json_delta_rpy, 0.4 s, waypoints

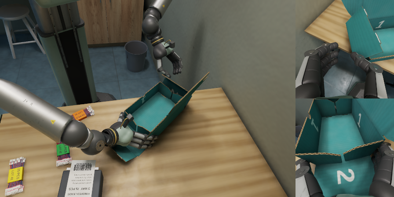R 573 -4 828, -4 84 -54, 100 5 2, 126, tips 0 -91 134, 23 79 143, 0 77 144, -23 78 144. L 459 276 893, 76 2 -64, -4 -100 -8, 29, tips 0 24 144, 23 -24 146, 0 -23 147, -23 -24 146. Base. Camera 868 -277 1515, -44 45 -77, 63 77 9

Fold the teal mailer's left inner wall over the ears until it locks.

{"right": {"position": {"x": -1.7, "y": -0.6, "z": -4.0}, "rotation": {"roll": -0.2, "pitch": 0.7, "yaw": 0.1}, "thumb": {"thumb_x": 0.0, "thumb_y": 15.4, "thumb_z": 8.0}, "index": {"index_x": 0.0, "index_y": -10.8, "index_z": 4.4}, "middle": {"middle_x": 0.0, "middle_y": -11.8, "middle_z": 4.3}, "ring": {"ring_x": 0.0, "ring_y": -6.1, "ring_z": 2.7}}, "left": {"position": {"x": 13.4, "y": -42.2, "z": 2.0}, "rotation": {"roll": -4.3, "pitch": 0.1, "yaw": 8.1}, "grip": 0.24, "thumb": {"thumb_x": 0.0, "thumb_y": 1.3, "thumb_z": 0.4}, "index": {"index_x": 0.0, "index_y": 0.6, "index_z": 0.0}, "middle": {"middle_x": 0.0, "middle_y": 0.5, "middle_z": 0.0}, "ring": {"ring_x": 0.0, "ring_y": 0.2, "ring_z": 0.0}}, "base": {"forward": 0.0, "left": -0.1, "turn_left": 0.0}}
